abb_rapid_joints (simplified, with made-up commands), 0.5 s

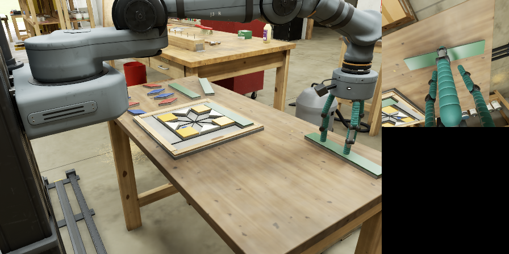R joints 10 11 81 35 -21 75 -66, 691 -215 47, -1 0 -100, 40 -92 0, 75. Torso joints 878. Base. Camera -18 -635 451, 44 79 -43, 86 -50 -4
MoveAbsJ [10.3,11.0,81.1,35.5,-21.3,75.2,-65.8], v10, fine, tool0;
g_MoveTo 75.0;
Set_torso [878.1];
Set_base [0.0,0.0,0.0];

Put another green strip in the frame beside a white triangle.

MoveAbsJ [11.2,10.0,82.9,33.2,-21.2,75.2,-65.7], v20, fine, tool0;
Set_base [0.0,0.2,0.0];
